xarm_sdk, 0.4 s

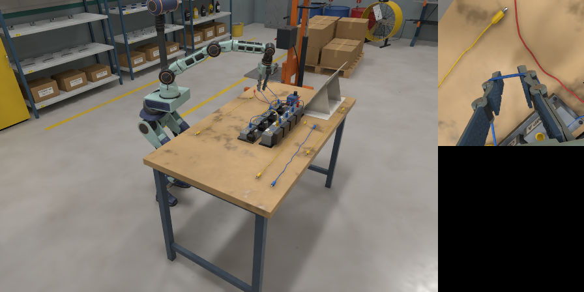R 615 258 127, -18 11 -98, 69 72 -4, 29. Base. Camera 1190 -1734 944, -35 77 -53, 92 40 -2
arm.set_servo_cartesian([615.5, 258.2, 127.1, -177.7, -11.9, 136.0])
arm.set_gripper_position(176)
base.move(0.0, 0.0, 0.0)

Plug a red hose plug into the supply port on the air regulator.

arm.set_servo_cartesian([610.4, 262.1, 128.2, -177.8, -12.5, 135.6])
arm.set_gripper_position(179)
base.move(-0.3, 0.3, 0.1)
